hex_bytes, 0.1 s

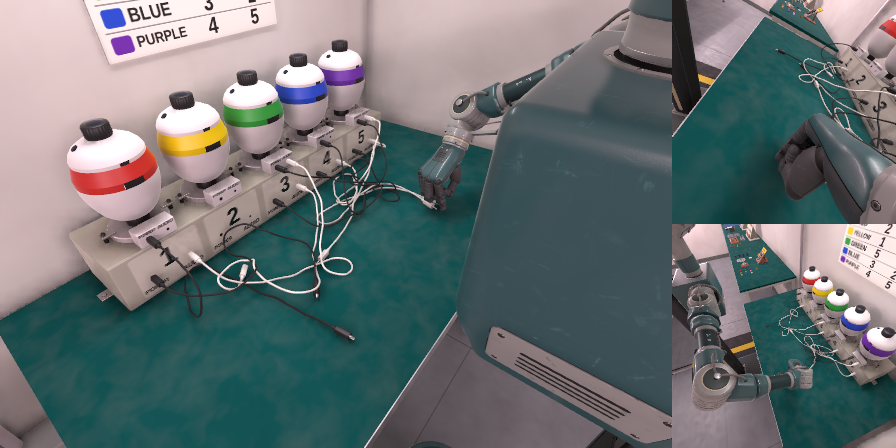R 234 518 706, 10 98 -14, -82 0 -57, 0, tips 21 44 80, 17 47 124, 6 44 74, -10 40 66, -22 39 59. Base. Camera 538, -2 62 78, 100 3 0

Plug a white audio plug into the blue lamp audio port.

7F8800824800800800FFF800800800800800800800800800800800800800800800800800800
